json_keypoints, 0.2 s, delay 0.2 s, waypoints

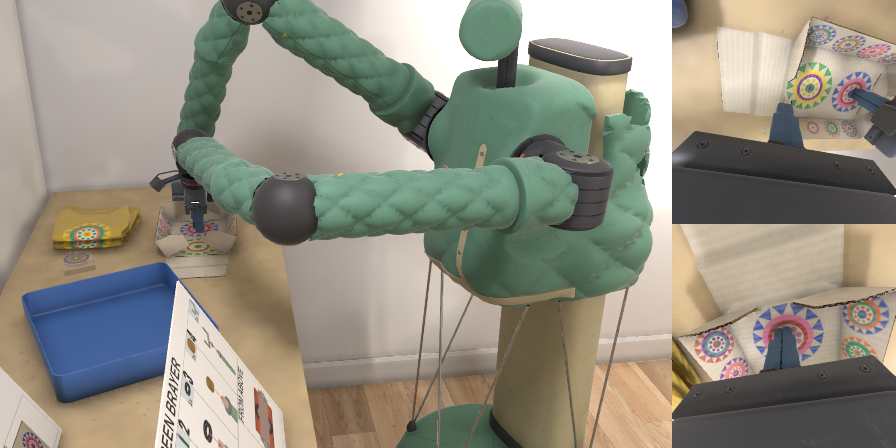R 582 -537 14, 1 0 -100, -95 31 -1, 0. L 623 -356 86, -6 -20 -98, -33 -92 21, 0. Base. Camera 1042 1259 825, -39 -82 -41, -90 43 0
{"right": {"points": [581.2, -536.2, 133.8, 591.4, -539.7, 13.9, 572.3, -533.6, 13.8]}, "left": {"points": [630.8, -332.2, 203.6, 619.9, -365.5, 88.4, 626.4, -347.1, 84.1]}, "base": [0.0, 0.0, 0.000]}

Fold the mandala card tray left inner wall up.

{"right": {"points": [580.6, -537.1, 128.8, 593.3, -540.2, 8.9, 569.5, -532.6, 8.8]}, "left": {"points": [661.5, -277.2, 168.6, 655.8, -292.1, 49.2, 663.1, -273.5, 48.2]}, "base": [0.0, 0.1, 0.000]}
